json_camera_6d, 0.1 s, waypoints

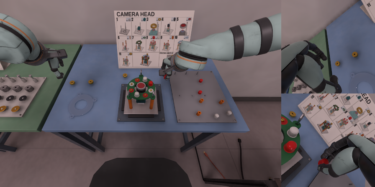R 109 -76 506, 0 58 82, -17 -81 57, 11, tips 13 27 104, 19 50 105, 5 51 105. L -284 -82 431, 0 58 82, 35 77 -54, 25, tips 13 -13 91, 13 -66 91, 5 -36 63. Base. Head 0 48. Camera 508, 0 -58 -82
{"right": {"position": [0.109, -0.076, 0.506], "rotation": [-0.986, 0.138, -0.093, -0.166, -0.806, 0.569], "gripper": 0.011, "thumb": [0.013, 0.027, 0.104], "index": [0.019, 0.050, 0.105], "middle": [0.005, 0.051, 0.105]}, "left": {"position": [-0.284, -0.082, 0.431], "rotation": [0.938, -0.285, 0.196, 0.346, 0.767, -0.541], "gripper": 0.025, "thumb": [0.013, -0.013, 0.091], "index": [0.013, -0.066, 0.091], "middle": [0.005, -0.036, 0.063]}, "base": [0.000, 0.000, 0.000], "head": [-0.001, 0.839]}

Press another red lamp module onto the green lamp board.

{"right": {"position": [0.001, -0.062, 0.457], "rotation": [-0.957, 0.233, -0.172, -0.290, -0.778, 0.557], "gripper": 0.000, "thumb": [0.013, 0.038, 0.101], "index": [0.019, 0.045, 0.104], "middle": [0.005, 0.046, 0.103]}, "left": {"position": [-0.285, -0.082, 0.431], "rotation": [0.939, -0.286, 0.194, 0.345, 0.768, -0.540], "gripper": 0.025, "thumb": [0.013, -0.013, 0.091], "index": [0.013, -0.066, 0.091], "middle": [0.005, -0.036, 0.063]}, "base": [0.000, 0.000, 0.000], "head": [-0.009, 0.822]}
